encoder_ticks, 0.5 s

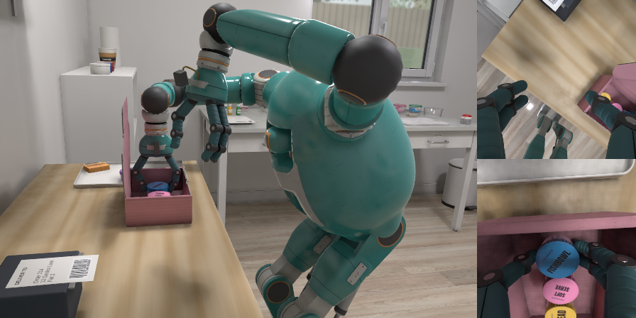R joints 104 47 -67 104 -95 93 85, 479 -56 34, 0 0 -100, -100 10 0, 50, tips 0 -34 145, 12 31 146, -12 35 146. L joints 120 90 -62 126 -79 99 5, 446 263 221, 25 9 -96, 50 -86 5, 81, tips 0 50 146, 12 -49 147, -12 -49 147. Torso joints 366. Base. Camera 595 982 402, -31 -91 -27, -95 31 4
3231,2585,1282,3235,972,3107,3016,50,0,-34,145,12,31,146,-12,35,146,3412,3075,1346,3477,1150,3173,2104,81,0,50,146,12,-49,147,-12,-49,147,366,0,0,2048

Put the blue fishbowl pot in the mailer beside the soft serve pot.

3227,2585,1280,3236,967,3104,3016,36,0,-35,145,12,30,146,-12,34,146,3412,3075,1346,3477,1150,3173,2105,81,0,50,146,12,-49,147,-12,-49,147,366,0,0,2048
